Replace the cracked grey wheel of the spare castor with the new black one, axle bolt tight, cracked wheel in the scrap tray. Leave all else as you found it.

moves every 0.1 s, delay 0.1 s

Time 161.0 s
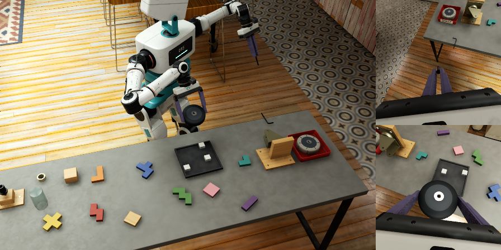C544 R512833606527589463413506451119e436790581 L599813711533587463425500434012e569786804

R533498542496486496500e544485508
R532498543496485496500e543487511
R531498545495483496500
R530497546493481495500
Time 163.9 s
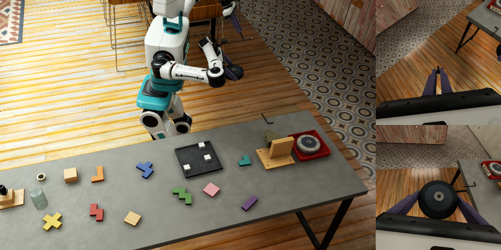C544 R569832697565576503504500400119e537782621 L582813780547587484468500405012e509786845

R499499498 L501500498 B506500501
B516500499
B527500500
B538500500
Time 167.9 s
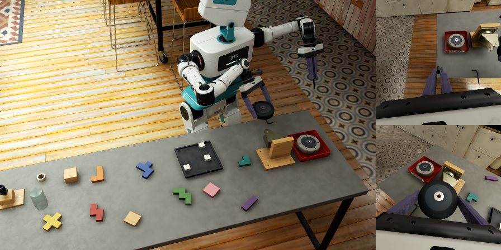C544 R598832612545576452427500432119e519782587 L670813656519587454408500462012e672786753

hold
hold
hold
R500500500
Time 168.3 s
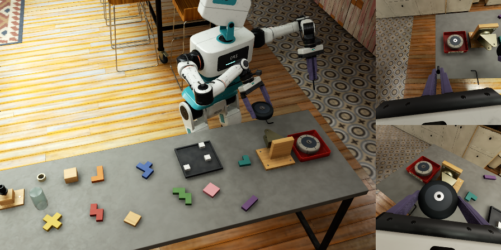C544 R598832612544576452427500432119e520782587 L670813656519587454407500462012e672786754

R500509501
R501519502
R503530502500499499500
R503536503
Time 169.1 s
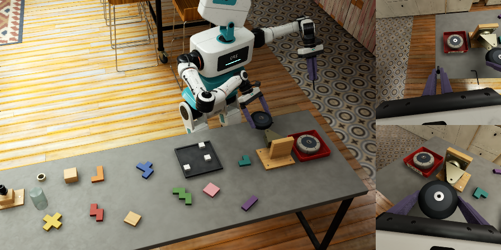C544 R600853613545576453428500431119e522795587 L670813656519587454407500462012e672786754

R500507501
R500504501
Re501496500
hold
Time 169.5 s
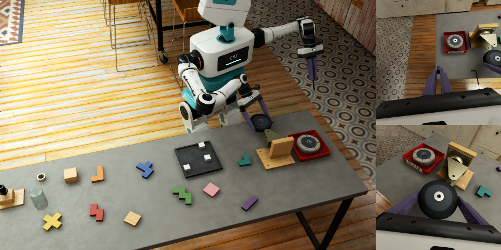C544 R600856613546576453428500431119e522796587 L670813656519587454407500462012e672786754

hold
hold
hold
R501498495499500500500
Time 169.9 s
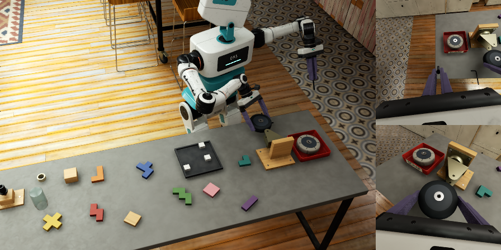C544 R600856613545576453428500431119e522795587 L670813656519587454407500462012e672786754

R502498489
R504498484
R505498481
R505498482
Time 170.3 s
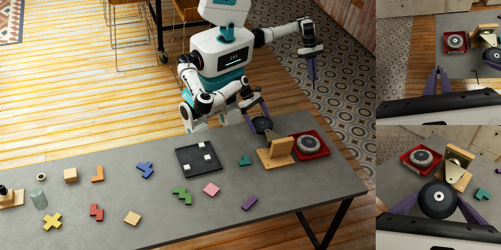C544 R601856607545576453428500431119e519794586 L670813656519587454407500462012e672786754

R504498484
R503499489
R502499493
R501499497
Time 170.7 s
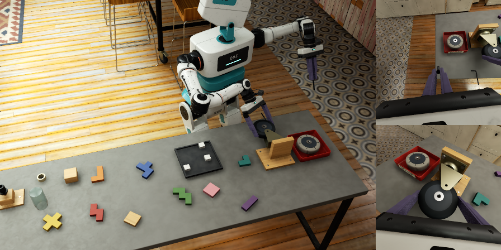C544 R603856601545576453428500431119e515794585 L670813656519587454407500462012e672786754

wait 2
R500498500
R500498498
R501498496
R501499495
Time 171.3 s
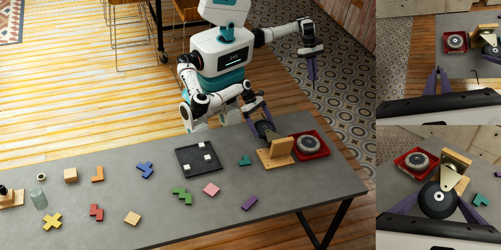C544 R603856600545575452428500431119e515794585 L670813656519587454407500462012e672786754

R501499495
R501499496
R501499496
R501498495
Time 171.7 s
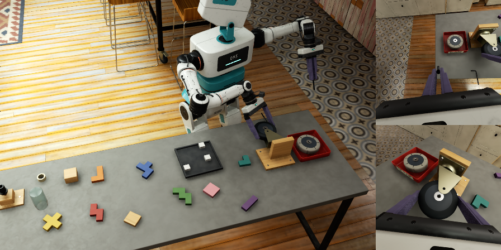C544 R604856598545575453428500431119e514794585 L670813656519587454407500462012e672786754

R501498495
R502498495
R502499495
R501499495500500499500
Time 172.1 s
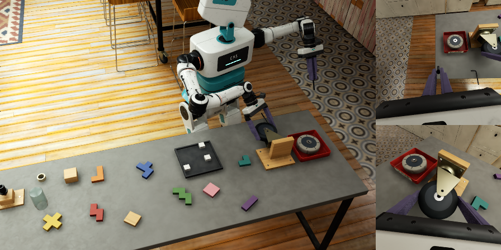C544 R605856595545575453428500431119e513794584 L670813656519587454407500462012e672786754

R501499496
R501498496e499497500
R501498495e499496500
R501499495e499498500
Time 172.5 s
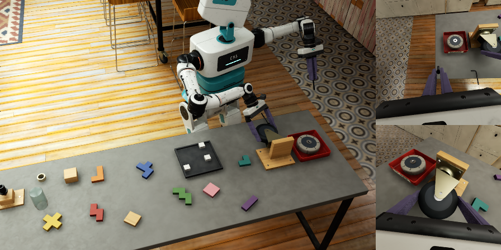C544 R605856593546575453428500431119e512794584 L670813656519587454407500462012e672786754

R501499495e501499501
hold
hold
hold
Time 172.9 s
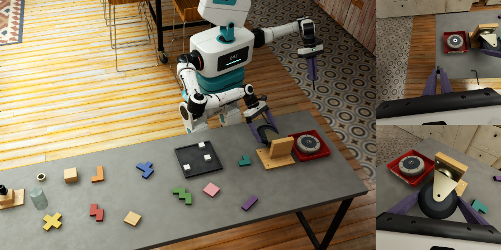C544 R606856591546575452428500431119e512793584 L670813656519587454407500462012e672786754

R500499499
R501499498
hold
R501500500500501500510
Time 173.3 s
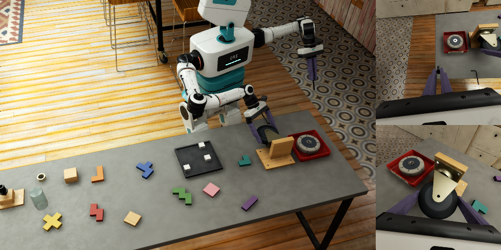C544 R606856591546575453428500431119e511793584 L670813656519587454407500462012e672786754

hold
R500499500
hold
hold
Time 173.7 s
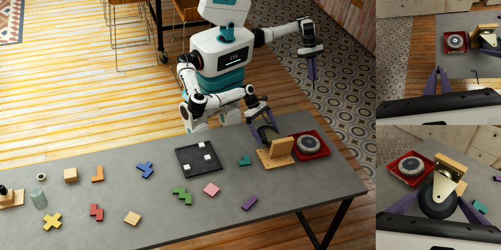C544 R606856591545575452427500431128e512793584 L670813656519587454407500462012e672786754

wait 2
R496496503 L492501492501496503500
R493490507 L482503483502491506500
R489485510 L473505474503486508500
R484482515500500500460 L468506468503483510500
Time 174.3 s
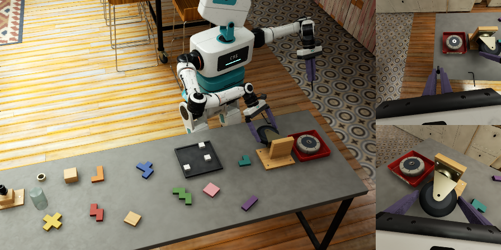C544 R604853593545575452427500431128e511791584 L665814651517589458412495454012e675782742

R479479525500500500460 L466505466504481511500
R476481536502500500460e502488501 L465505466504481511500e500482443
R486491547514503497500e504496501 L465505466504481510500
R499501554526506494460 L465505466503480510500
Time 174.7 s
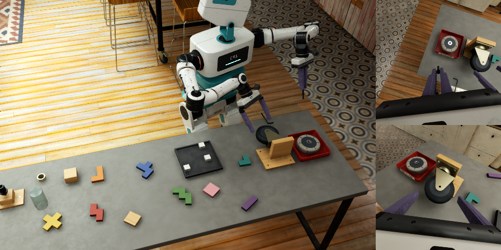C544 R596845603546575453427502431124e510788584 L651816638514593467427487433012e676777723

R507506558532508495460 L465506466504480509500
R511507560533509496460 L465506466505480508500
R512508561533509498460 L465505467505479508500
R510509558531509500471 L465505466504479507500
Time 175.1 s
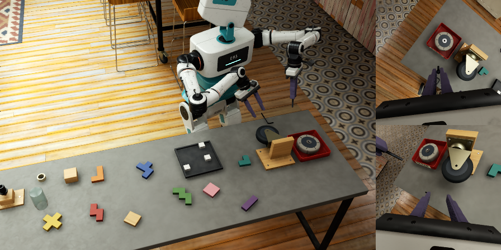C544 R598846628549585483422535448044e514795585 L636819623510597478453485413012e670772698

R508514548526507501500e509526506 L466505466504480506500
R506520535519505501500 L466505466505480506500
R503525518510503501500 L465505466505479506500
R501525506 L465506466506479505500
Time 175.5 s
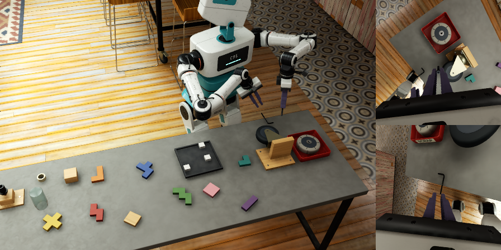C544 R602854650548587513416549476015e519809588 L618821606504599491489491401012e652769673

R500519501 L468508468505481504500
R499512499 L472511473504483503500
L484514484502490501500
R500501500 L495516494500497500500
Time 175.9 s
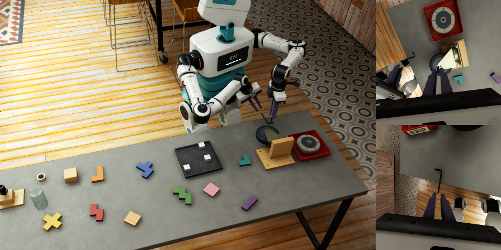C544 R602862651548587513416550476015e517813588 L604826594500600500516500401012e637771660

L501514499
L502509500
L500504500
L500501500
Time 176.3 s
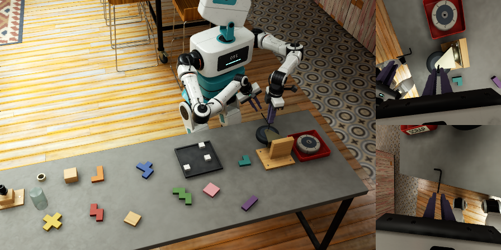C544 R602862651548587513416550476015e517813588 L604831593500600499517499401012e638774660

hold
hold
hold
R500489499500500500540
R500479495499499499540
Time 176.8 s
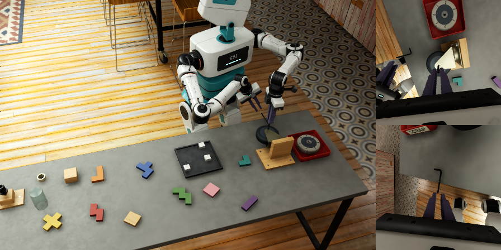C544 R602861651548587513416549476015e518812588 L604831593500600500517499401012e638774660

R499480481490497496540
R498486464479496494540e493477493
R498491455473495493540e493477495
R498494452471495494540e492482496
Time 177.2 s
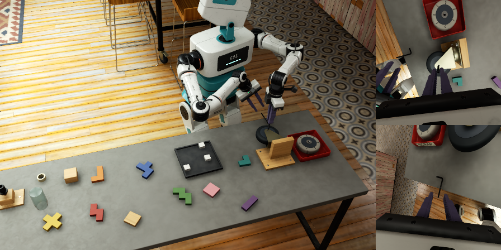C544 R601854642552585501420549465045e516806586 L604831593500600499517499401012e638774660

R499495450470496496540e493485496
R499494450470496497540e493487497
R498493451470497499525e495487497
R497494452470498500500e499489499
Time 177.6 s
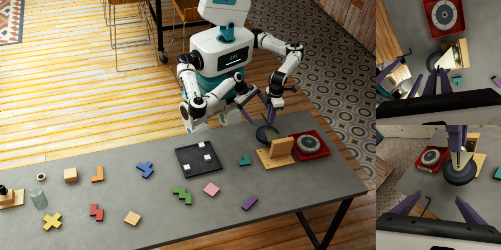C544 R600851618559573465427529438128e511797584 L604831593500600499517499401012e638774660

R498496455472499501500e502491500 L500500500
R499499461476500502500
R503503471485500502500
R507507481
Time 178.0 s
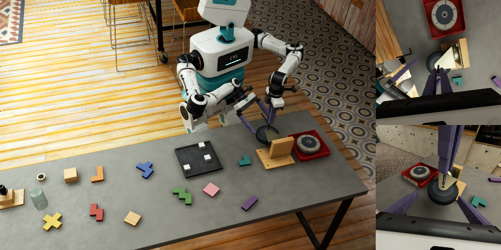C544 R600850599559556441428502430128e512795584 L604831593500600499517499401012e638774660

R510509486
R511510488
R510510489
R509509491e503502501
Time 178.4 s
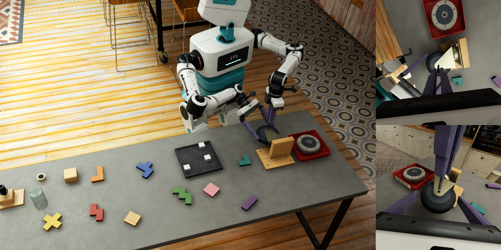C544 R604853593558555440428500431128e512797584 L604831593500600499517499401012e638774660

R506506494e503500501
R504503496500500499460e502500501
R502502498500500500460e502501501
R501501500500500500460
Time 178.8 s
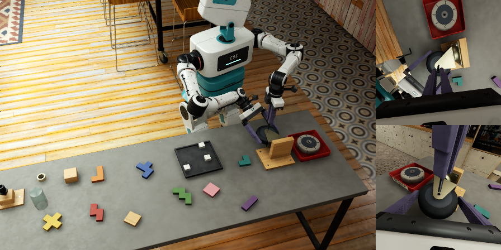C544 R607856590558554440428500431128e513797585 L604831593500600499517499401012e638774660

hold
hold
R500500500500500500490
R500500500500500500490
R500500500500500500490
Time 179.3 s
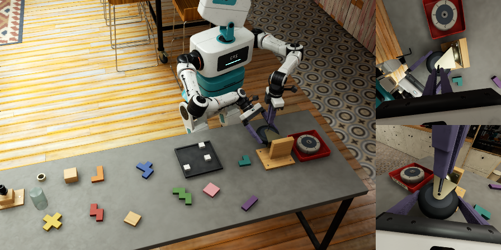C544 R607856590558554440428500431120e513797585 L604831593500600499517499401012e638774660

hold
hold
hold
hold
R499500501
R498500502
hold
R499500502
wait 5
R499500502
R499500503
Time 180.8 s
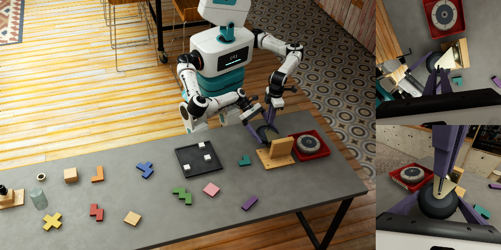C544 R606856590558554439428500431120e513797585 L604831593500600500517499401012e638774660

hold
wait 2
R500500501500500500510
hold
hold
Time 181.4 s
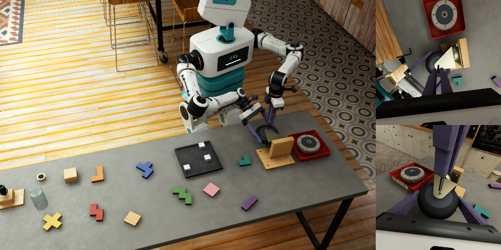C544 R606856591558554439428500431120e513797585 L604831593500600500517499401012e638774660

hold
hold
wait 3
R496496504
R491492508
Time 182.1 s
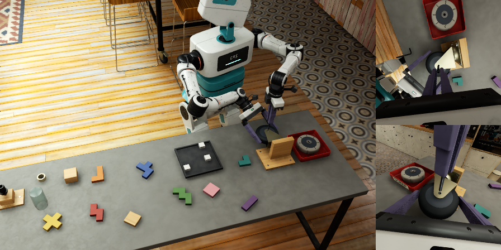C544 R606856591558554439428500431128e513797585 L604831593500600500517499401012e638774660

R487488512
R484485516
R478482525e503491500
R478481533502500500460
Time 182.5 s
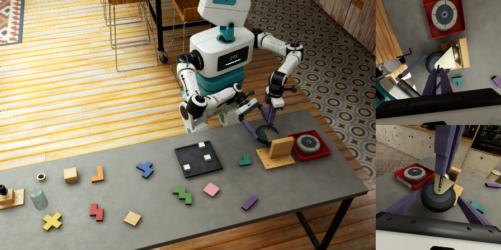C544 R601851596558554440428501431128e511796584 L604831593500600500517499401012e638774660

R498489534512500499460
R519497533523501498460
R518503538529502499500e505508501
R507504547532502499500e501509501
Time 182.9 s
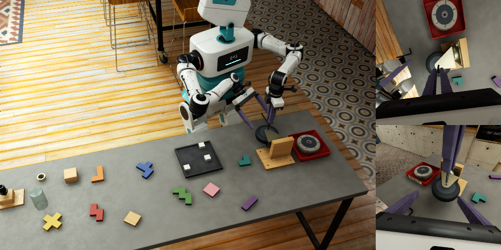C544 R599846611559563450427514433128e515796585 L604831593500600499517499401012e638774660

R497504551533503500500
R494504552533504503460
R498504550533504505460
R504505547532505506460
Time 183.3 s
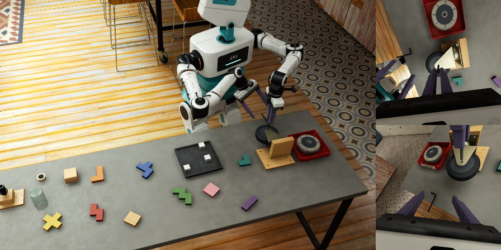C544 R600848632556581483424543451088e516801586 L604831593500600499517499401012e638774660

R505511538525504507460e508518506
R504519528518503506460e505518506
R502524515509502503500e498518503
R500524505
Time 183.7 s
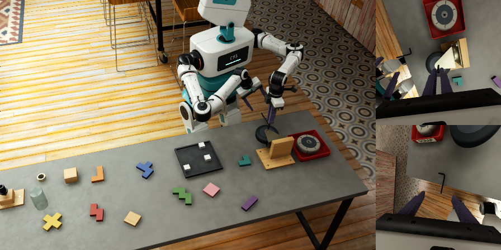C544 R602854650548587513416549476077e518812588 L604831593500600499517499401012e638774660

R500518500500500499460
R500511499500500499467
R500506499500500500500
hold
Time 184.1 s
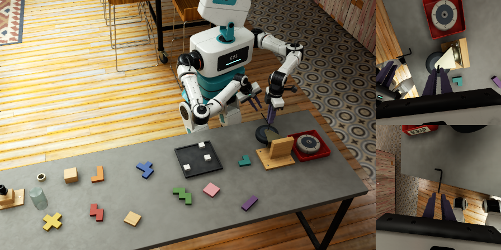C544 R602861651548586514417550476015e517815589 L604831593500600499517499401012e638774660

R500500500
hold
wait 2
L500501500
L500503500
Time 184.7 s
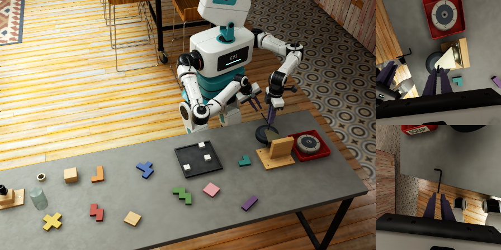C544 R602861651548587514417550476015e517815589 L604831593500600499517499401012e638774660

L500505500
L500506500
L500506500
L500505500
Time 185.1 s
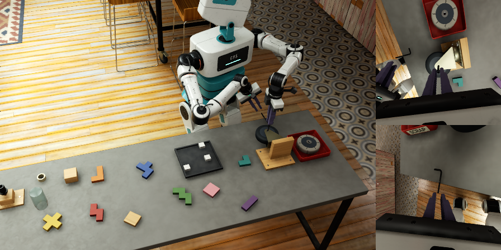C544 R602861650548587514417550476015e517815589 L604833593500600500517500401012e638775660

L500505500
L500505500
L500505500
L500506500
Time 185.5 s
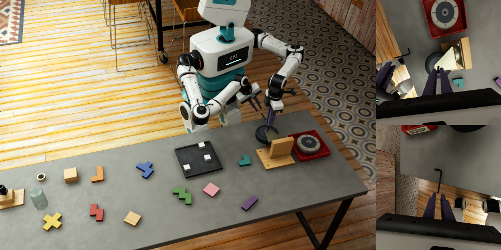C544 R602861650548587514417550476015e517815589 L604835593500600499517499401012e639776660

L500506500
L500505500
L500505500
L500506500
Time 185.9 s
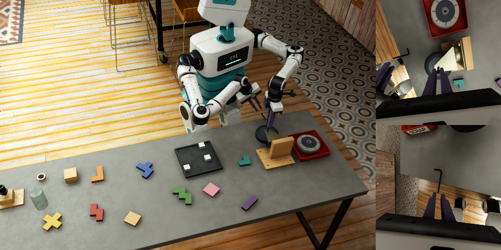C544 R602861650548587514417550476015e517815589 L604838593500600500517499401012e639777660

L500506500
L500505500
L500504500
L500505500
